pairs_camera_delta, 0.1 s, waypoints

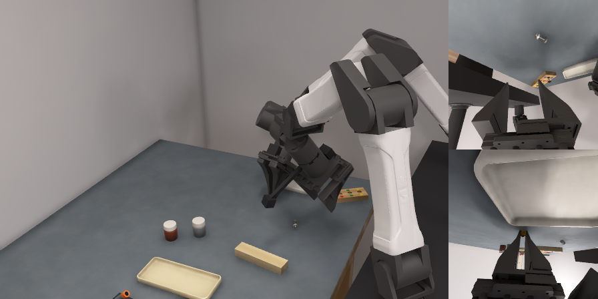R 131 119 1285, -41 91 -10, 74 27 -62, 9. L 229 123 1135, 56 56 61, -49 -37 79, 59. Camera 703, -5 -89 -45

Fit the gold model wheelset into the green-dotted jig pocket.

R: position x=+0 y=+0 z=+0 rotation rx=+0.0 ry=+0.0 rz=+0.0 grip=-9 | L: position x=+0 y=+0 z=+1 grip=-1
